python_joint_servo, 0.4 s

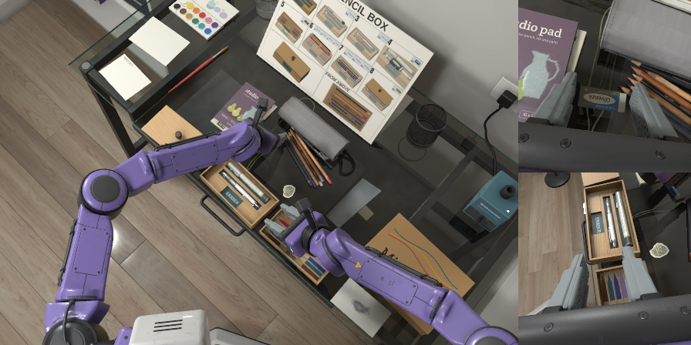R joints 127 44 47 127 76 16 23, 467 -18 880, 35 68 -64, 89 -46 0, 41. L joints 92 21 68 68 59 44 34, 724 78 775, 62 -19 -76, -30 -95 0, 64. Torso joints 626. Base. Camera 98 -81 2058, 36 11 -93, 31 -95 1
right.servo_j([2.219, 0.763, 0.813, 2.210, 1.331, 0.284, 0.401])
right.gripper.move(0.041)
left.servo_j([1.603, 0.361, 1.186, 1.184, 1.035, 0.770, 0.599])
left.gripper.move(0.064)
torso.move(0.626)
base.move(0.000, 0.000, 0.000)

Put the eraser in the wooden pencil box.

right.servo_j([2.219, 0.763, 0.813, 2.209, 1.332, 0.283, 0.400])
left.servo_j([1.601, 0.359, 1.186, 1.182, 1.035, 0.769, 0.599])
left.gripper.move(0.043)
